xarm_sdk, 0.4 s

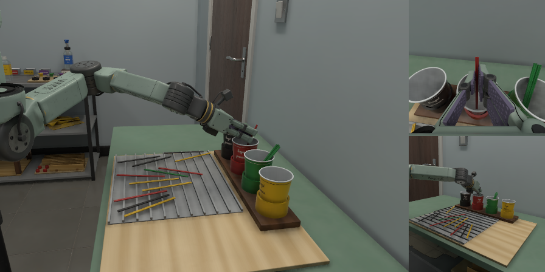R 854 93 144, 87 12 -47, 14 -99 0, 6. Base. Camera 539 -736 455, 20 92 -35, 98 -20 4
arm.set_servo_cartesian([853.6, 92.5, 143.8, 179.8, -61.8, 8.2])
arm.set_gripper_position(45)
base.move(0.0, 0.0, 0.0)

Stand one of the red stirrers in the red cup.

arm.set_servo_cartesian([853.3, 92.2, 139.6, 180.0, -62.1, 8.0])
arm.set_gripper_position(95)
base.move(-0.1, -0.2, 0.0)
